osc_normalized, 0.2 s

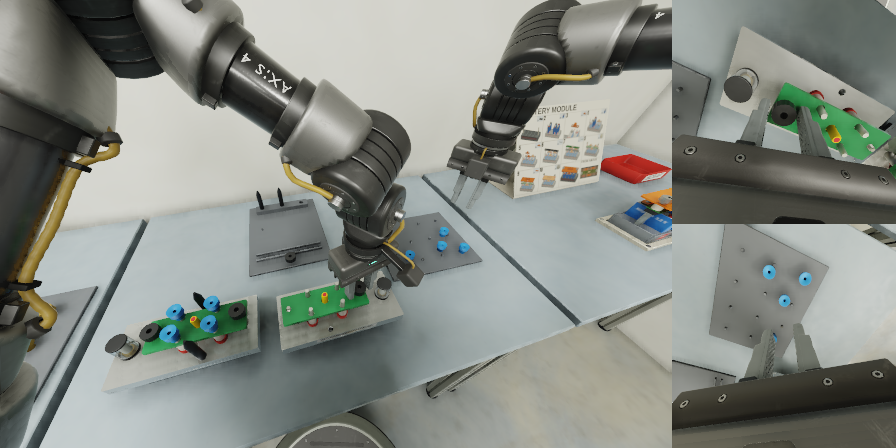R 550 -280 1044, 0 0 -100, -63 -78 0, 24. L 371 -39 960, 0 0 -100, -51 86 0, 34. Base. Head 1 43. Camera 133 1 1351, 73 1 -68, 2 -100 0

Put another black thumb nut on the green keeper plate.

[0.000, 0.000, 0.000, 0.000, 0.000, 0.000, 0.57, 0.001, 0.002, 0.102, 0.000, 0.000, 0.000, 0.38, 0.000, 0.000, 0.000, 0.000, 0.000]
